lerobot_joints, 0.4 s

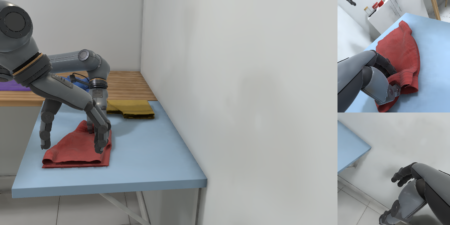R joints 127 109 -123 113 -89 55 -153, 518 -319 203, 0 -1 -100, 100 0 0, 78, tips 17 0 124, 28 94 125, 6 94 125, -17 94 121. L joints 36 51 -26 92 97 -83 -61, 567 210 16, 0 -6 -100, 2 100 -6, 15, tips 18 -35 121, 25 -64 122, 6 -68 123, -15 -70 121. Torso joints 539. Base. Camera 542 -950 478, 23 92 -32, 97 -22 7
{"right_j1.pos": 127.3, "right_j2.pos": 108.5, "right_j3.pos": -122.7, "right_j4.pos": 112.7, "right_j5.pos": -89.4, "right_j6.pos": 54.6, "right_j7.pos": -152.5, "right_grip.pos": 81, "right_thumb_x.pos": 16.6, "right_thumb_y.pos": -0.4, "right_thumb_z.pos": 124.0, "right_index_x.pos": 27.8, "right_index_y.pos": 93.5, "right_index_z.pos": 124.9, "right_middle_x.pos": 5.6, "right_middle_y.pos": 93.8, "right_middle_z.pos": 124.8, "right_ring_x.pos": -16.8, "right_ring_y.pos": 93.7, "right_ring_z.pos": 121.2, "left_j1.pos": 35.9, "left_j2.pos": 51.4, "left_j3.pos": -25.6, "left_j4.pos": 92.0, "left_j5.pos": 96.7, "left_j6.pos": -83.3, "left_j7.pos": -60.7, "left_grip.pos": 16, "left_thumb_x.pos": 17.7, "left_thumb_y.pos": -35.0, "left_thumb_z.pos": 120.5, "left_index_x.pos": 25.2, "left_index_y.pos": -64.5, "left_index_z.pos": 122.4, "left_middle_x.pos": 5.6, "left_middle_y.pos": -68.5, "left_middle_z.pos": 122.8, "left_ring_x.pos": -14.7, "left_ring_y.pos": -70.3, "left_ring_z.pos": 121.2, "t1.pos": 538.9, "forward.pos": 0.0, "left.pos": 0.0, "turn_left.pos": 0.0}

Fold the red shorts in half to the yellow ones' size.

{"right_j1.pos": 127.2, "right_j2.pos": 108.2, "right_j3.pos": -122.7, "right_j4.pos": 112.5, "right_j5.pos": -89.3, "right_j6.pos": 54.5, "right_j7.pos": -152.5, "right_grip.pos": 81, "right_thumb_x.pos": 16.7, "right_thumb_y.pos": -0.4, "right_thumb_z.pos": 124.0, "right_index_x.pos": 27.6, "right_index_y.pos": 93.7, "right_index_z.pos": 124.9, "right_middle_x.pos": 5.6, "right_middle_y.pos": 93.8, "right_middle_z.pos": 124.8, "right_ring_x.pos": -16.6, "right_ring_y.pos": 94.0, "right_ring_z.pos": 121.1, "left_j1.pos": 36.1, "left_j2.pos": 50.9, "left_j3.pos": -26.2, "left_j4.pos": 91.8, "left_j5.pos": 96.2, "left_j6.pos": -83.1, "left_j7.pos": -60.5, "left_grip.pos": 34, "left_thumb_x.pos": 16.7, "left_thumb_y.pos": -26.0, "left_thumb_z.pos": 123.8, "left_index_x.pos": 25.6, "left_index_y.pos": -72.0, "left_index_z.pos": 124.8, "left_middle_x.pos": 5.6, "left_middle_y.pos": -71.5, "left_middle_z.pos": 124.8, "left_ring_x.pos": -14.8, "left_ring_y.pos": -67.3, "left_ring_z.pos": 121.2, "t1.pos": 538.7, "forward.pos": 0.0, "left.pos": 0.0, "turn_left.pos": 0.0}
